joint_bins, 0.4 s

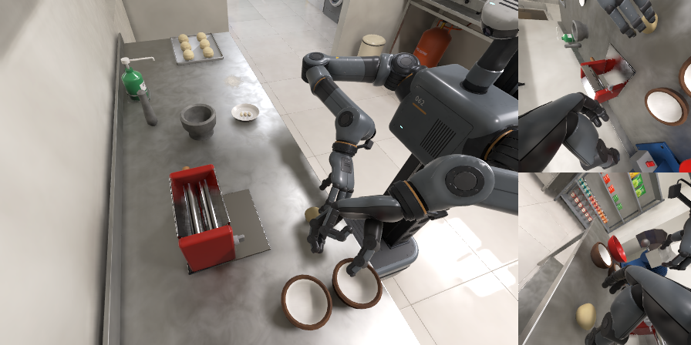R joints 74 49 -71 127 49 -55 23, 496 90 88, 39 1 -92, 25 96 12, 81, tips 17 -2 124, 28 95 125, 6 95 125, -17 95 121. L joints 124 95 -113 122 71 -44 -24, 631 291 254, 66 51 -55, -45 86 25, 50, tips 17 -13 124, 27 -80 125, 6 -80 124, -13 -40 67. Torso joints 552. Camera 822 410 689, -22 -60 -77, -95 31 2

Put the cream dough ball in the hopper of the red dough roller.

116 119 118 113 110 139 125 175 128 135 128 128 123 128 128 126 128 128 124 128 128 129 128 128 128 128 128 133 128 128 128 128 128 128 128 128 128 128 128 128 128
